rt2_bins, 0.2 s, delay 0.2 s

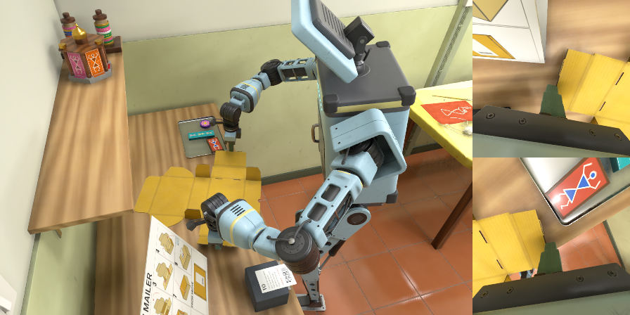R 436 -185 52, 0 -2 -100, 0 -100 2, 0. L 428 335 51, 0 1 -100, 3 -100 -1, 0. Base. Camera 297 1010 1095, 7 -74 -67, -100 -9 0

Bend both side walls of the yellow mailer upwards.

0 128 116 112 128 128 128 255 128 140 111 128 128 128 254 128 128 128
